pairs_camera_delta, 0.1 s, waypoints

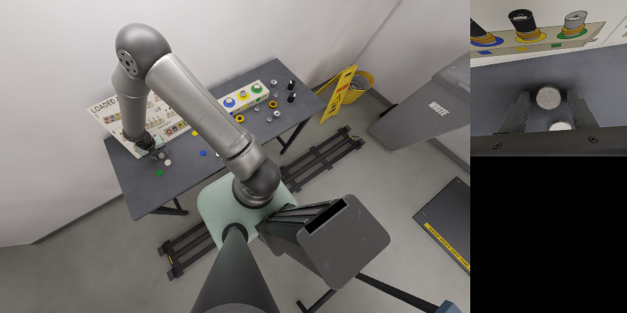R -380 -9 801, 0 37 93, 85 -50 20, 47. Base. Camera 755, 0 -37 -93

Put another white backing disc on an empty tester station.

position x=+0 y=+0 z=+0 rotation rx=+0.1 ry=+0.0 rz=+0.1 grip=-17
